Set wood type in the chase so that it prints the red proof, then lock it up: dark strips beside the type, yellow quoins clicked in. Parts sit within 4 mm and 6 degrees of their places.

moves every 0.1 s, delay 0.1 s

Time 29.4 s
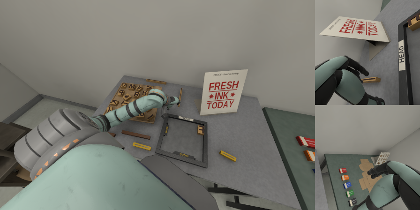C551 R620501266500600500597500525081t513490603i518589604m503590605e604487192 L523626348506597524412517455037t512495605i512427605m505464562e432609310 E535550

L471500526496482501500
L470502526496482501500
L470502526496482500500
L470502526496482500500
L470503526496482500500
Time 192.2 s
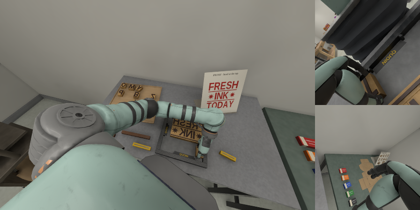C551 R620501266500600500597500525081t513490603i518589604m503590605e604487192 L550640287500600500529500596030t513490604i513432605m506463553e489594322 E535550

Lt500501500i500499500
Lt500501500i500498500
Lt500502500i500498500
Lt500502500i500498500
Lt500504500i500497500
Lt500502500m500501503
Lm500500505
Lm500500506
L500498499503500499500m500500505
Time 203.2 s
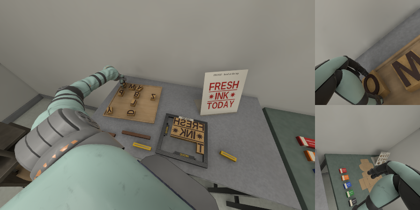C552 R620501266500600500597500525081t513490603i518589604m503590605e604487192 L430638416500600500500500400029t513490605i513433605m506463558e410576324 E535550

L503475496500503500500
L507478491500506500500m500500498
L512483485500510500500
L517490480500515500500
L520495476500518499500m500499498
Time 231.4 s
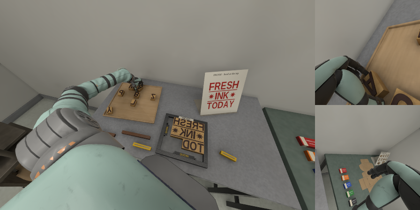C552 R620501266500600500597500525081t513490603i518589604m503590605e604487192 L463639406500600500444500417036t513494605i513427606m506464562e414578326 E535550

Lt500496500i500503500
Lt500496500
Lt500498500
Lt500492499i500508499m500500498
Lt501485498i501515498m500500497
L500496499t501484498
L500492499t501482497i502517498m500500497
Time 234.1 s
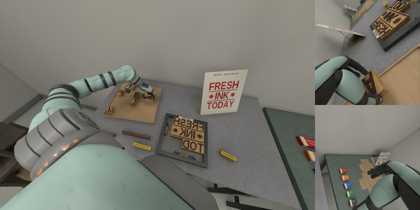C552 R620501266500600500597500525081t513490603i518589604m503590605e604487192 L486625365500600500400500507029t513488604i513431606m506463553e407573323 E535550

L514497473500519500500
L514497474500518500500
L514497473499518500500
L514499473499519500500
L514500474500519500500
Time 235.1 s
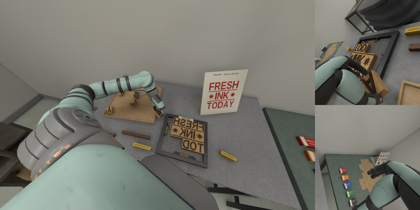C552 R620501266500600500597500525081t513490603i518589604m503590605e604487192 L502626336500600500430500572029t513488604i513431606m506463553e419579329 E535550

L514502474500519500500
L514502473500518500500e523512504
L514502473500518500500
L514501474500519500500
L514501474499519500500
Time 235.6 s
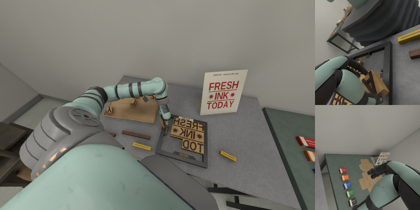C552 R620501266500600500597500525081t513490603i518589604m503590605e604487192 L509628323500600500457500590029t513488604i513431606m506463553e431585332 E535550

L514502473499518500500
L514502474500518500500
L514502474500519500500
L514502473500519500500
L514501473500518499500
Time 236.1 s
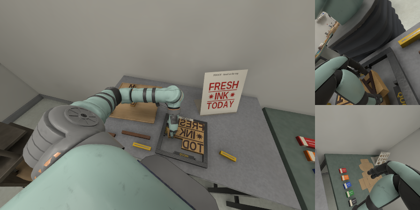C551 R620501266500600500597500525081t513490603i518589604m503590605e604487192 L518630308499600500495500600029t513488604i513431606m506463553e446588335 E535550

L513501475500517499500
L512501476500517500500t502483497
L509501480500514500500
L506500487500509500500
L503499493500505500500
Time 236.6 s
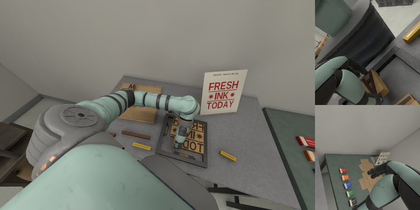C551 R620501266500600500597500525081t513490603i518589604m503590605e604487192 L524631296500600500525500597029t514488604i513431606m506463553e462590334 E535550

hold
hold
hold
hold
hold
L499500500
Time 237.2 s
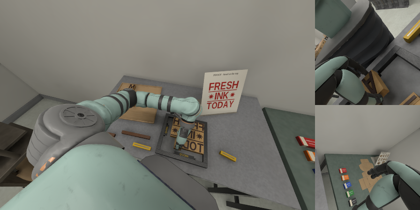C551 R620501266500600500597500525081t513490603i518589604m503590605e604487192 L525631294499600500528500596029t514488604i513431606m506463553e465590334 E535550

hold
hold
hold
L498504500e498507496
L498511500500501499500
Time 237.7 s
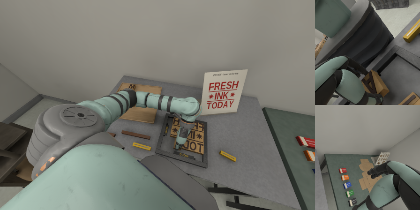C551 R620501266500600500597500525081t513490603i518589604m503590605e604487192 L525632295499600500528500596029t514488604i513431606m506463553e465590334 E535550

L499514499
L499514499
L499511500
L500506499
L501502499
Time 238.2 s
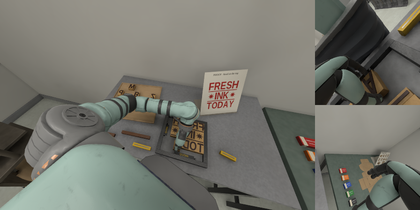C552 R620501266500600500597500525081t513490603i518589604m503590605e604487192 L525639295500600500529500596029t514488604i513431606m506463553e464595330 E535550

L502500498
L502499499
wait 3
Lt500491499i500509499
Lt501500500i500501500
L499499499t500501500i500499500
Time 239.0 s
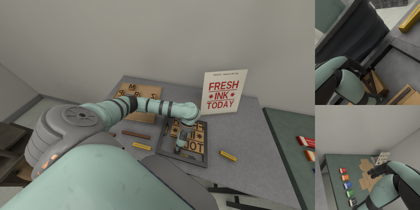C551 R620501266500600500597500525081t513490603i518589604m503590605e604487192 L526640295500600500529500596029t514488604i513431605m506463553e465595330 E535550

Lt500501500i500499500
Lt500502500i500498500
Lt500502500i500497500
Lt500503500i500497500
Lt500504500i500499500m500501503
Lm500501506
Lt499502500m500501507
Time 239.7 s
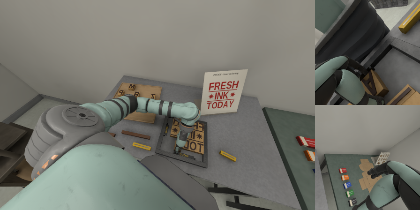C551 R620501266500600500597500525081t513490603i518589604m503590605e604487192 L526640294500600500529500596036t514493605i513426605m506463555e465595330 E535550

L499498499503500499500m500500505
L499496499509500497500m500499504
L498495499513500496500
L498494498514500496500
L499495500511500496500
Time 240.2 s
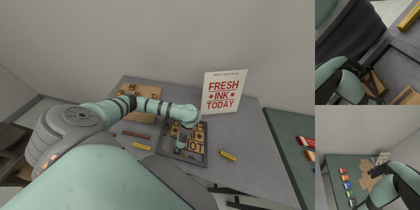C552 R620501266500600500597500525081t513490603i518589604m503590605e604487192 L526639295505599514529485595038t513495605i513426605m506463562e464594330 E535550

L501497506505500498500
L502499509
L502499510
L501499507
L500499503
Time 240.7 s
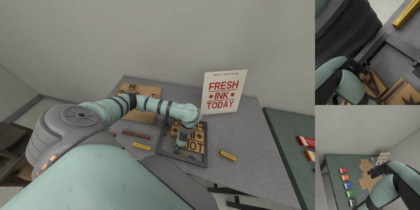C552 R620501266500600500597500525081t513490603i518589604m503590605e604487192 L527638299507597521528478593038t513495605i513426605m506463562e465593332 E535550

L499497499
L498495496
L498492496
L499487498e502495503
L499487499e502495503
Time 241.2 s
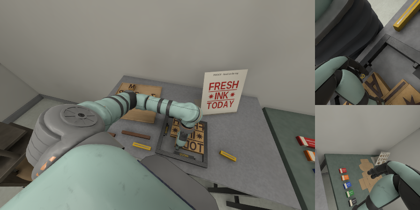C551 R620501266500600500597500525081t513490603i518589604m503590605e604487192 L527635298507597522528477593038t513495605i513426605m506463562e465591333 E535550

L499493499e501497501
Le501500500
hold
hold
L497496501t500495500i500505500
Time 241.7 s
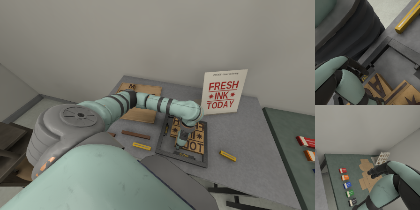C551 R620501266500600500597500525081t513490603i518589604m503590605e604487192 L527633298507597521528478593038t513495605i513426605m506463562e465590333 E535550

L494493502500501501500
L485491507500503502500i500505500
L475490512500506502500t500496500i500505500
L465491517499509503500t500496500
L457494521499511505500t500498500
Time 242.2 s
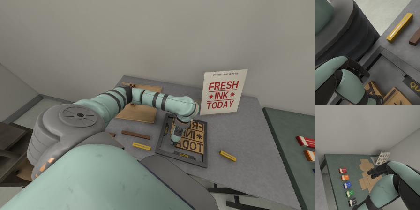C551 R620501266500600500597500525081t513490603i518589604m503590605e604487192 L520630301506598521533478592030t513490605i513432605m506463562e461586336 E535550

L454495523499511506500t500493499i500507499m500500499e464484506
L454495523500511506500t500499500i500502500m499500500
L454496523500512505500i500499500
L454496523500512506500
L454495523501511506500
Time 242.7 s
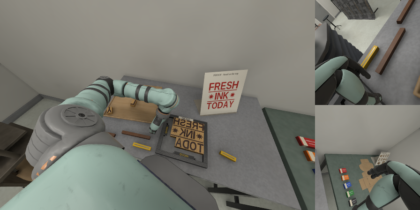C551 R620501266500600500597500525081t513490603i518589604m503590605e604487192 L494628315502598519555483582024t513486604i513436605m505463562e441577339 E535550

L454495522501512506500e466481495
L454497522501512506500e467483492
L454499523501512506500e467483490
L454500523502512506500
L454502522502512505500
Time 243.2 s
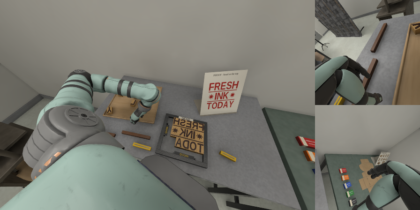C551 R620501266500600500597500525081t513490603i518589604m503590605e604487192 L469627328496598521573489567025t513486604i513435605m505463562e422566336 E535550

L454504522502512505500
L453504522503512506500
L454504522503512505500
L454504522503512505500e475488480
L453504522503512505500e477489479
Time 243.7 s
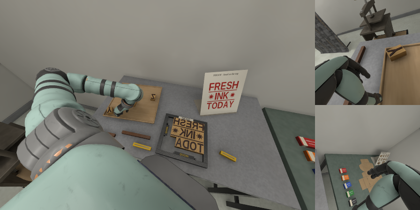C551 R620501266500600500597500525081t513490603i518589604m503590605e604487192 L447629339493597525586493551025t513486604i513435605m505463562e406558327 E535550

L454504522503512505500e480485481
L457504521504512504500
L461504519504511504500
L471502514503508503500
L482500508502505502500
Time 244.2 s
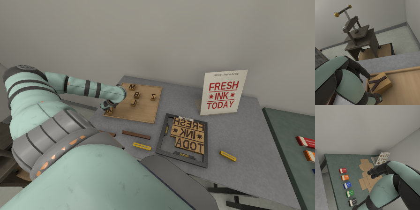C551 R620501267500600500597500525081t513490603i518589604m503590605e605487192 L423632351492595531595498531025t513486604i513435605m505463562e397550318 E535550

L491499503
hold
hold
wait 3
L501498498
hold
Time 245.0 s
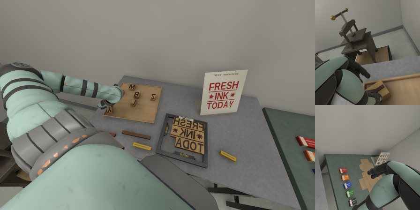C551 R620501267500600500597500525081t513490603i518589604m503590605e605487192 L418632354491594533596499526025t513486604i513435605m505463562e396547316 E535550

hold
hold
L500505498
L500511498
L500513499
L500512499
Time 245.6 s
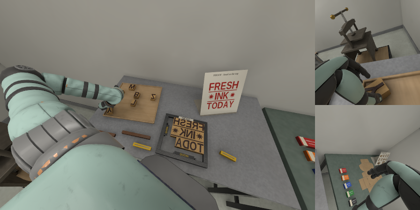C551 R620501267500600500597500525081t513490603i518589604m503590605e605487192 L418635354491594533596500526025t513486605i513435605m505463562e396550316 E535550

L500509499
L500505499
L500502498
hold
hold
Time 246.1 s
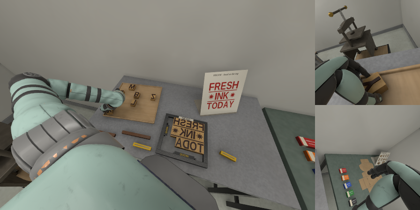C551 R620501267500600500597500525081t513490603i518589604m503590605e605487192 L418640354491594533596500526025t513486604i513435605m505463562e396555316 E535550

hold
Lt500495500i500505500
hold
Lt500495500
Lt500501500i499502500
Lt500495499i500506499
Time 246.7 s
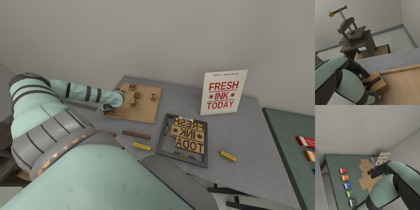C551 R620501267500600500597500525081t513490603i518589604m503590605e605487192 L418640354491594533596499526020t513483605i513438605m505463562e396555316 E535550

Lt501488497i501512497m501500497
Lt501483496i502516496
hold
L500496499t501484496i502516496m500500497
L500492499
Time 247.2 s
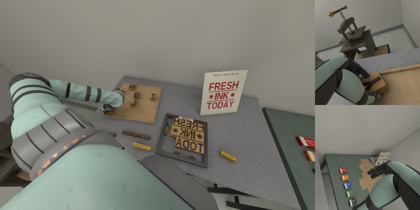C551 R620501267500600500597500525081t513490603i518589604m503590605e605487192 L418640353491594533596499526017t513482604i513440605m506463559e396555316 E535550

L500486499m500500497
L501479498
L504476497500497501500m500500498
L509478495500494501500
L514483492500490500500m500500498
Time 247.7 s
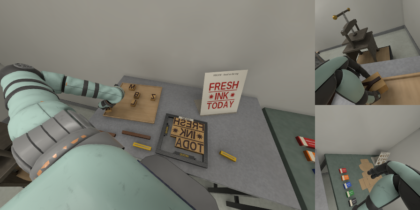C551 R620501267500600500597500525081t513490603i518589604m503590605e605487192 L420631353490594533596500529017t513481604i513440605m506463555e396548317 E535550

L520490489500485500500
L524495487500482500500
L525497487500481500500m500499499
L525497487500481500500
L526497486500481500500
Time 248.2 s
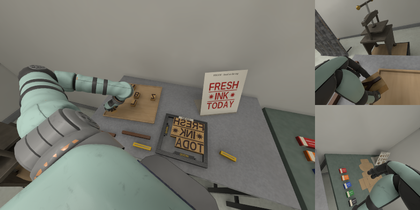C551 R620501267500600500597500525081t513490603i518589604m503590605e605487192 L431627347480594529582500557018t513481604i513440605m506462553e401553322 E535550

L525496486500480500500
L525496486500480500500
L525497486499481499500
L525497486499481499500
L524497487500480500500
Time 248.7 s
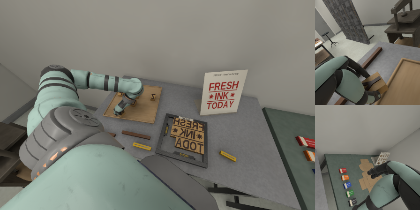C551 R620501266500600500597500525081t513490603i518589604m503590605e604487192 L445626339472594519556500583018t513481604i513440605m506462553e409557329 E535550

L524497487500481500500
L525497487500481500500
L525497486500481500500
L524496486500481499500
L524497487500481499500
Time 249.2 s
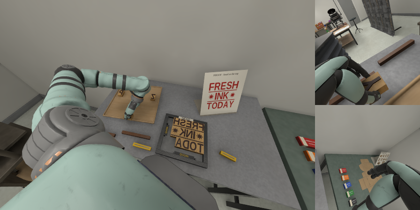C551 R620501266500600500597500525081t513490603i518589604m503590605e604487192 L458625332466594508523500597018t513481604i513440605m506462553e416559334 E535550

L524498487500481500500e506511502
L525499487500481500500
L524501487500481499500
L524501487500481499500
L523502486500481500500
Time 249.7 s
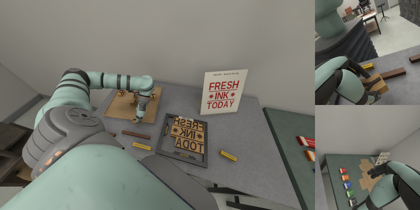C552 R620501266500600500597500525081t513490603i518589604m503590605e604487192 L472625325465594495486500599018t513481604i513440605m506462553e419564335 E535550

L524503486500481499500
L524502487500481499500
L523502487500481499500
L523503487500480499500
L524503486500480499500
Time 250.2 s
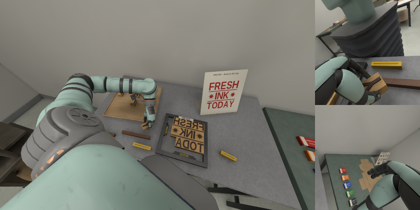C552 R620501266500600500597500525081t513490603i518589604m503590605e604487192 L484627318469594484455500589018t513481604i513440605m506462553e421569334 E535550

L523503486500481500500
L523502487500481500500
L523502486500481499500
L523503486501481499500
L523503486501481499500
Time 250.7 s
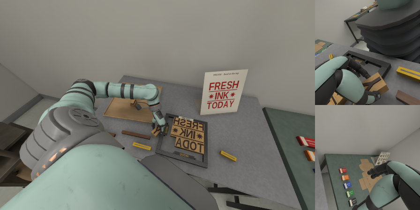C552 R620501266500600500597500525081t513490603i518589604m503590605e604487192 L499629310477594473423500564018t513481604i513440605m506462553e422575333 E535550

L523502486500481499500
L522502487500482500500
L521503488500483500500
L517502489500486499500
L511500492501490499500
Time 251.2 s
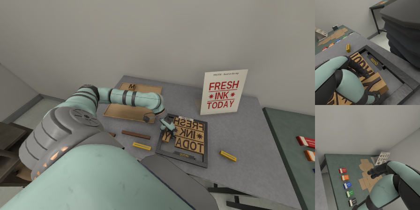C552 R620501266500600500597500525081t513490603i518589604m503590605e604487192 L512631303488594467406500535018t513481604i513440605m506462553e424581331 E535550

L506499496501494499500
hold
L499499499
L499499499
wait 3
L499499500
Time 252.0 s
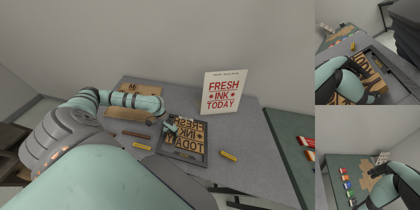C552 R620501266500600500597500525081t513490603i518589604m503590605e604487192 L514631302491594467404501528018t513481604i513440605m506462553e424583330 E535550

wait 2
L499499499
hold
L500500499
L500504499500499501500
L499509498
L499513498
L500514498e501511493
